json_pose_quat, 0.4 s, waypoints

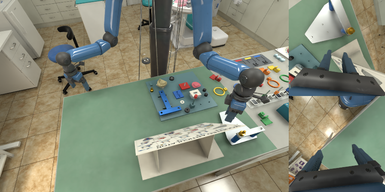R 492 -396 87, 0 0 -100, 0 100 0, 94. L 518 478 153, 15 4 -99, 98 -16 14, 36. Base. Camera 957 212 761, -58 -21 -79, -29 96 -4
{"right": {"position": [0.492, -0.396, 0.087], "rotation": [0.001, 0.000, -1.000, 0.000], "gripper": 0.094}, "left": {"position": [0.518, 0.478, 0.153], "rotation": [0.033, 0.760, 0.645, 0.069], "gripper": 0.036}, "base": [0.000, 0.000, 0.000]}

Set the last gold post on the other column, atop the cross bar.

{"left": {"position": [0.455, 0.372, 0.152], "rotation": [0.097, 0.488, 0.863, 0.089]}}
